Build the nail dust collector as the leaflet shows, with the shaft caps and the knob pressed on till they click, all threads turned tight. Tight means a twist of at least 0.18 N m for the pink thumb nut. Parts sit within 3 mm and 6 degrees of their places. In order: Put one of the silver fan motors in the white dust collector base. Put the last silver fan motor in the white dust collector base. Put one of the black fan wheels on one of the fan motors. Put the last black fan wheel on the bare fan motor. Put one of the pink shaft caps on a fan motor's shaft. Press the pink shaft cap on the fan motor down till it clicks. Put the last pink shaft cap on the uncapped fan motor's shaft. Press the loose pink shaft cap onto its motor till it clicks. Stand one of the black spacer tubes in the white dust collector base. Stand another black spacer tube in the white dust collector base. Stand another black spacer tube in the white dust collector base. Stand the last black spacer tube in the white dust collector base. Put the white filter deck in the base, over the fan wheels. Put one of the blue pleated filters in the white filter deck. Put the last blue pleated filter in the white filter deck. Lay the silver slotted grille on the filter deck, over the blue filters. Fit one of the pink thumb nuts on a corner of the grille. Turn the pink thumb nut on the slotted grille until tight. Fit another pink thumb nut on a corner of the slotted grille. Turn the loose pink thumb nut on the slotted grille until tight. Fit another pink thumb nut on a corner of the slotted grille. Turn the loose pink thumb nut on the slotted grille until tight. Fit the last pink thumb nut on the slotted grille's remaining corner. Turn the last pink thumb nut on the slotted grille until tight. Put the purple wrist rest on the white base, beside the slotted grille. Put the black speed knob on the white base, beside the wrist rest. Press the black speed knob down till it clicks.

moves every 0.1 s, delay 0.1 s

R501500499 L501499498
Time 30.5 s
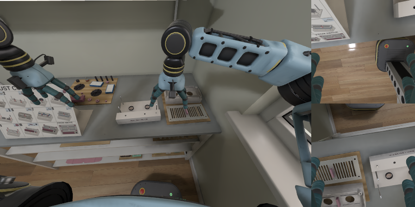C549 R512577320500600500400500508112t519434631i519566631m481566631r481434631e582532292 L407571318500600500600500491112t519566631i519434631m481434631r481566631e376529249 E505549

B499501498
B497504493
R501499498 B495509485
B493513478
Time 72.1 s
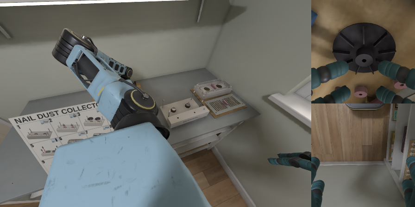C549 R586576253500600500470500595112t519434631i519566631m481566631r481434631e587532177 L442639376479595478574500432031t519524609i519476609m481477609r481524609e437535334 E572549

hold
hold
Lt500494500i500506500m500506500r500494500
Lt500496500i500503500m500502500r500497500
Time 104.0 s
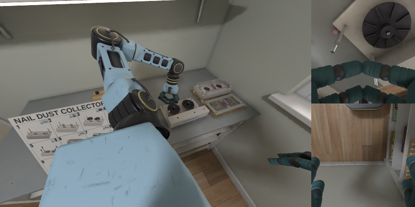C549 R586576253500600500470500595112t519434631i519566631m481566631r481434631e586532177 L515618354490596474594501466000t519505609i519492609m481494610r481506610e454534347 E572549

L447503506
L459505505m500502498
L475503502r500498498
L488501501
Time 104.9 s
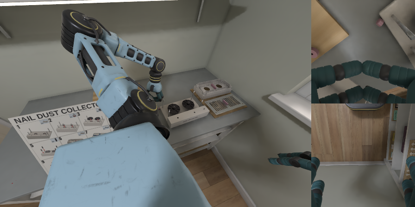C549 R586576253500600500470500595112t519434631i519566631m481566631r481434631e586532177 L495618358490596474594501466000t519505609i519492609m481494609r481506609e445525337 E572549

Lt500525521i500473522m500471522r500529522
Lt500549522i500452522m500449522r500551522
Lt500552514i500453515m500449515r500551515
Li500466504m500464504r500536504
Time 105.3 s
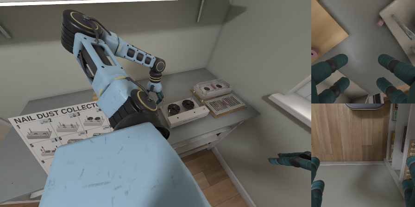C549 R586576253500600500470500595112t519434631i519566631m481566631r481434631e586532177 L495618358489596474594501466076t518547633i519455633m481454633r481546633e445525337 E572549

hold
Lt500507498i500489497m500490497r500510497
Li500493498m500494498r500506498
Lt500493499i500506499m500505499r500495499
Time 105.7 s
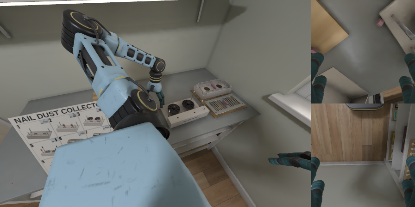C549 R586576253500600500470500595112t519434631i519566631m481566631r481434631e586532177 L495618358489596474594501466110t518564632i519438632m481436632r481564632e445525337 E572549

L500500499501501500500t500488500i500511500m500510500r500489500
L500501499501503500500t500488500i500512500m500511500
L501502499502504499500t500489500i500511500m500510500r500490500
L501503499502505499500t500489500i500511500m500510500r500490500
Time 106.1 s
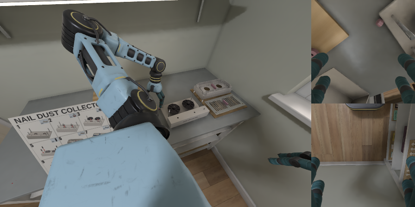C549 R586576253500600500470500595112t519434631i519566631m481566631r481434631e586532177 L495619358489596475593501464090t518553631i519447631m481445632r481555632e446525337 E572549

L502504499502506499500t500489500i500511500m500510500r500490500
L502504499502507499500t500489500i500511500m500510500r500490500
L502504499503508498500t500489500i500511500m500510500r500490500
L502505500504508498500t500489500i500511500m500510500r500490500
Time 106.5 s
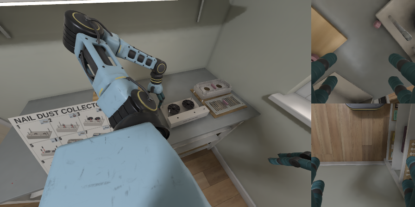C549 R586576253500600500470500595112t519434631i519566631m481566631r481434631e586532177 L496620358488597478590501457062t519538631i519460631m481457632r481543632e446525338 E572549

L502505499504509498500t500488500i500511500m500510500r500490500
L502505500503509498500t500488499i500512499m500511499r500489499
L502505500503509498500t500492499i500512499m500511499r500488499e499505502
L502506500503509498500t500495500i500506500m500512500r500488500
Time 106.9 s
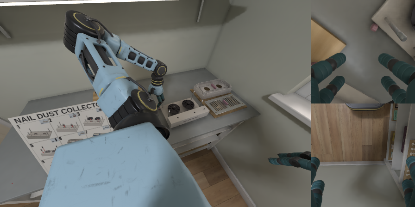C549 R586576253500600500470500595112t519434631i519566631m481566631r481434631e586532177 L497622358489598482586501449039t519526631i519471631m481467631r481533631e446525338 E572549

L502506499503509498500t500497500i500505500m500507500r500495500
L502506499503509498500i500503500m500505500r500495500
L502505499503509497500
L502505499503509497500t500498500i500504499m500504499r500495499
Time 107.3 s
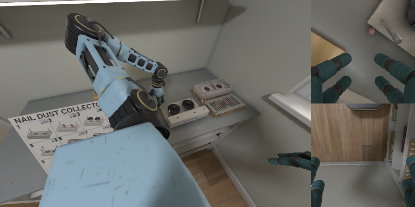C549 R586576253500600500470500595112t519434631i519566631m481566631r481434631e586532177 L497624358489599487580501440029t519522631i519477631m481475631r481525631e446527339 E572549

L502505500503509497500t500499500i500501500m500501500r500499500
L502505500503509497500t500498499i500503499m500504499r500497499
L501505500503509497500t500501500i500500501m500501500r500499500
L501505500503509497500t500501500
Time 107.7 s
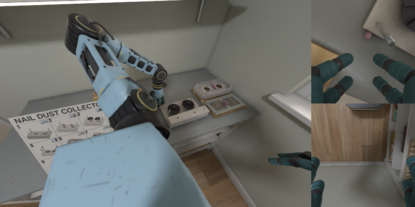C549 R586576253500600500470500595112t519434631i519566631m481566631r481434631e586532177 L498626359491599491574500432025t519520630i519479631m481478631r481522631e446527339 E572549

L501505500503509497500t500501501
L502506499503509497500i500499500
L502506499503509497500
L502506499502508497500
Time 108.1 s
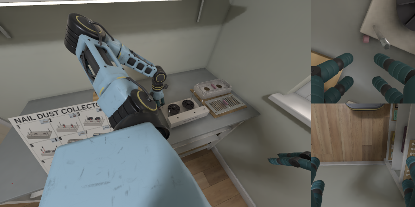C549 R586576253500600500470500595112t519434631i519566631m481566631r481434631e586532177 L499629359494600495565500424027t519522631i519479631m481478631r481521631e446527339 E572549

L501505500502508497500
L501504500502508498500
L501504500502507498500
L501503500502506498500
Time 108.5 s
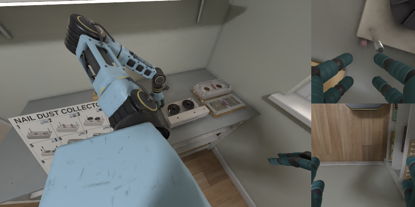C549 R586576253500600500470500595112t519434631i519566631m481566631r481434631e586532177 L500630360496600498559500419027t519522631i519478631m481478631r481521631e446527339 E572549

L501503500501504498500
L501503500501503498500
hold
hold
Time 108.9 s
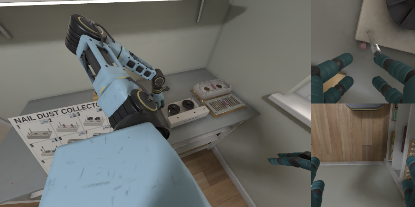C549 R586576253500600500470500595112t519434631i519566631m481566631r481434631e586532177 L500632360498600499555500416027t519522631i519478631m481478631r481521631e446527339 E572549

hold
L499502499500503500500t500497500i500502500m500502500r500498500
L499506500500505500500t500497499i500504499m500503499r500497499
L498510501500508500500t500494498i500509497m500508498r500492498
L498512501500509500500t500498500i500502500m500502500r500498500
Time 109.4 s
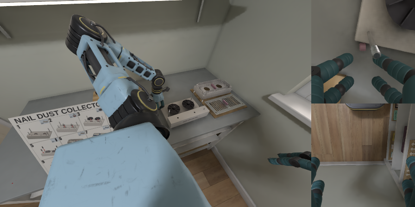C549 R586576253500600500470500595112t519434631i519566631m481566631r481434631e586532177 L500633360499600499552500414022t519519631i519480631m481480630r481520630e447528340 E572549

L498514500500508500500t500496499i500505499m500505499r500495499
L498514500500506500500t500500501i500500501m500500501r500500501
L499514499t500502501i500498501m500498501r500502501
L499512499
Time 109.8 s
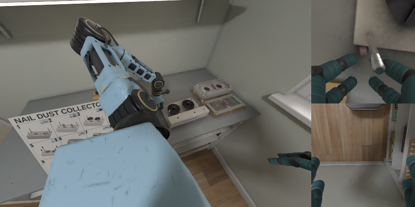C549 R586576253500600500470500595112t519434631i519566631m481566631r481434631e586532177 L500637361499600499545500411015t519516630i519485630m481484630r481516630e448530342 E572549

L500508499m500498501
hold
hold
Lt500494500i500505500m500505500r500496500
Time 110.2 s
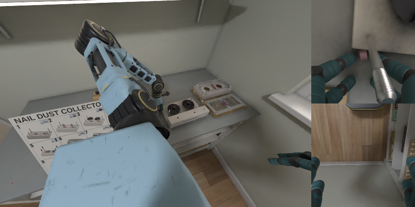C549 R586576253500600500470500595112t519434631i519566631m481566631r481434631e586532177 L500641361498600499544500410020t519519631i519482631m481481631r481518631e450531343 E572549

hold
Lt500494500m500505500r500495500
Lt500494500i500505500m500505500r500495500
Lt500494500i500505500m500505500r500496500
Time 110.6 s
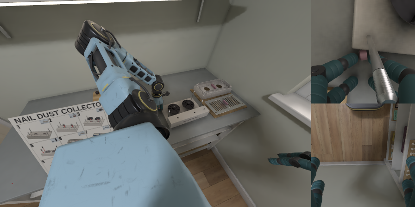C549 R586576253500600500470500595112t519434631i519566631m481566631r481434631e586532177 L500641361498600499544500410011t519513631i519486631m481486631r481515631e450531343 E572549

Lt500494500i500505500m500505500r500496500
Lt500500499i500500499m500505500r500495500
L499500499i500500499m500505500
Lm500505500r500495500
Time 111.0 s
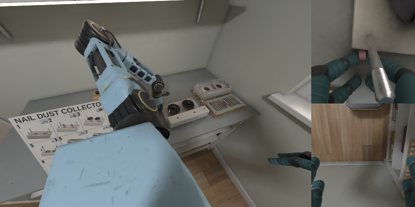C549 R586576253500600500470500595112t519434631i519566631m481566631r481434631e586532177 L500641361499600499544500410007t518510632i519487632m481491631r481510631e450531343 E572549

Lt500498500i500502500m500502500r500497500
Lt500495499i500506498m500504498r500496498
Lt500492497i500511496m500509495r500491495
hold
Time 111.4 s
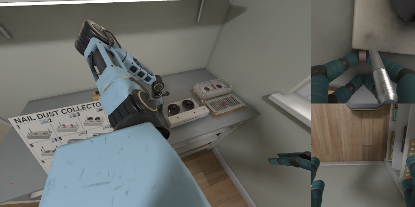C549 R586576253500600500470500595112t519434631i519566631m481566631r481434631e586532177 L500641361499600499544500410007t519510632i519487631m481493632r481507631e450531343 E572549

Lt500493497i500512496m500509496
hold
hold
L499486499
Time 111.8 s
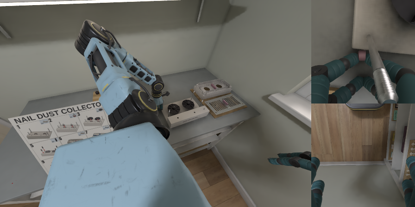C549 R586576253500600500470500595112t519434631i519566631m481566631r481434631e586532177 L500641361498600499544500410005t519509631i519488631m481495631r481506630e450531343 E572549

L499474500500501500500
L496470504500509500500
L493476509500520500500
L488483517500533501500e491498492
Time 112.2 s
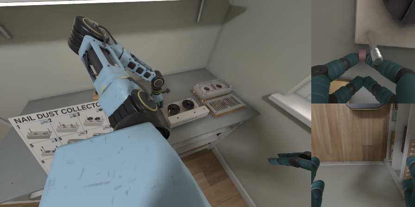C549 R586576253500600500470500595112t519434631i519566631m481566631r481434631e586532177 L499634362498600499539500408005t519509631i519488632m481495631r481506630e447528341 E572549

L485488523500542501500
L484491527500548501500
L483492528500550501500
L485493529500551501500
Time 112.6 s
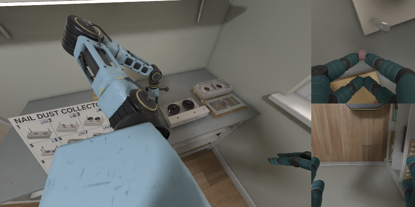C549 R586576253500600500470500595112t519434631i519566631m481566631r481434631e586532177 L494630371497600500486500401005t519509631i519488632m481495631r481506630e444528338 E572549

L486494529501551501500
L488496530501551501500
L490499531501551501500
L493502532501551501500
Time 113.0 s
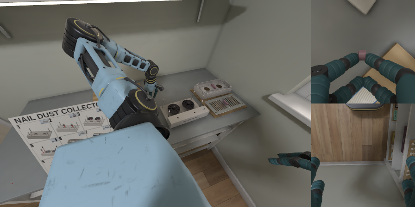C549 R586576253500600500470500595112t519434631i519566631m481566631r481434631e586532177 L491628380497600502439500421005t519509631i519488632m481495631r481506630e444529338 E572549

L497505532501551500500
L502508531501551500500
L505511529501551500500
L507513528502551500500
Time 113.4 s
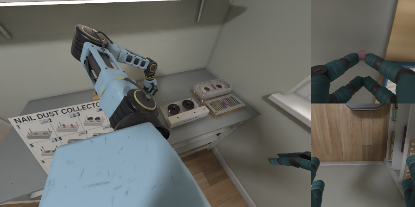C549 R586576253500600500470500595112t519434631i519566631m481566631r481434631e586532177 L490631392499600503403500474005t519509631i519488632m481495631r481506630e446535342 E572549

L506513527502549500500
L504511524502543500500
L501509520501534500500
L500505512501522500500
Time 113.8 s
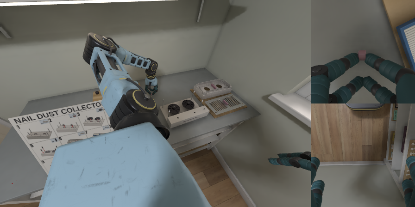C549 R586576253500600500470500595112t519434631i519566631m481566631r481434631e586532176 L492635399501600504402500520005t519509631i519488632m481495631r481506630e449540345 E572549

hold
hold
hold
L499499499
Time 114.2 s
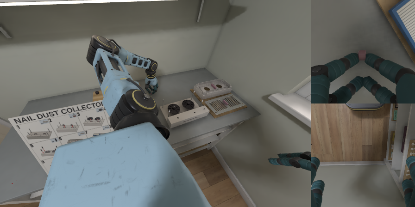C549 R586576253500600500470500595112t519434631i519566631m481566631r481434631e586532176 L492636402502600504406500534005t519509631i519488632m481495631r481506630e451542347 E572549

hold
L499501499
L500505499
L500508500
L500510500t500494498i500512495
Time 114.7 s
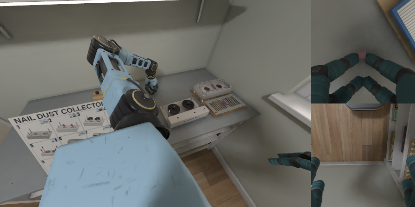C549 R586576253500600500470500595112t519434631i519566631m481566631r481434631e586532177 L492637402502600505406500533005t519509631i519488632m481495631r481506630e451542347 E572549

L500509500
L500508499
L500505499
hold
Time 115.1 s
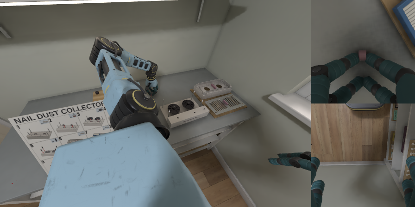C549 R586576253500600500470500595112t519434631i519566631m481566631r481434631e586532176 L492640402502600504406500533005t519509631i519488631m481495631r481506630e453543348 E572549

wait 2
Lt500495498i500509496m500506497r500494497
Lt500498499i500503499m500502499r500498499
Lt500501500i500499500m500499500r500501500
Lt500503500i500497500m500497500r500503500
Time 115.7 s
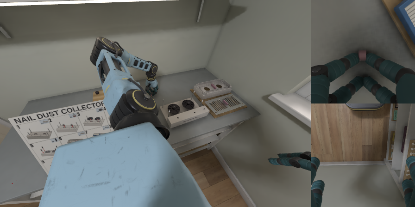C549 R586576253500600500470500595112t519434631i519566631m481566631r481434631e586532177 L493641402502600505406500533006t519510631i519488631m481494631r481507630e453543348 E572549

Lt500505500i500495500m500495500r500505500
Lt500513499i500487499m500486500r500513500
Lt500511500i500489500
Lt500507500i500493500m500489500
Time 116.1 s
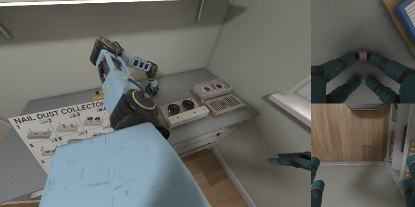C549 R586576253500600500470500595112t519434631i519566631m481566631r481434631e586532177 L493641402502600505406500533026t519521631i519478631m481484631r481517631e453543348 E572549

Li500499500r500505500
L499499499i500502500
L499497499
L499485499
L500472499499502501500t500499500i500502500m500501500r500499500
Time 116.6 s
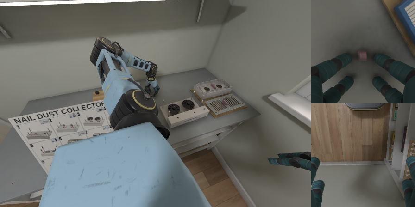C549 R586576253500600500470500595112t519434631i519566631m481566631r481434631e586532177 L492641402502600505406500533029t519522631i519477631m481478631r481521631e453543348 E572549

L500470500492512505500i500501500m500501500r500500501
L500476500483524509500m500501500
L501483500476533514500m500499500
L502487499474536517500m500499500
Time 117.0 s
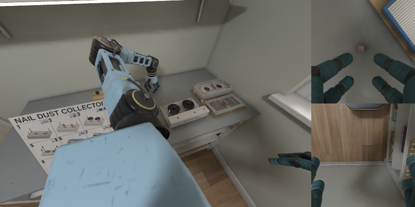C549 R586576253500600500470500595112t519434631i519566631m481566631r481434631e587532177 L492632403495600495412499548027t519522631i519479631m481479631r481522631e456545350 E572549

L502489498475538521500
L502490495477538524500
L502490492480538527500
L501492490483538529500
